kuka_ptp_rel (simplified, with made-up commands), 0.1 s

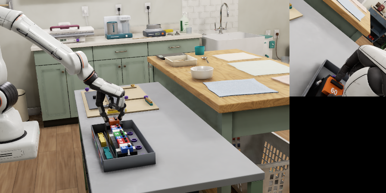R joints 19 -8 135 32 23 -59, 519 -82 91, 1 0 -100, 100 4 1, 21, tips 21 38 176, 21 96 177, 9 64 89, -15 61 79, -31 60 72. Torso joints 405. Base. Camera 338 -1584 605, 20 94 -27, 97 -23 -5

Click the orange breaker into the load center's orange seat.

PTP_REL {A1 0.11, A2 0.05, A3 0.00, A4 0.21, A5 0.03, A6 -0.31}
GRIP(5.4)
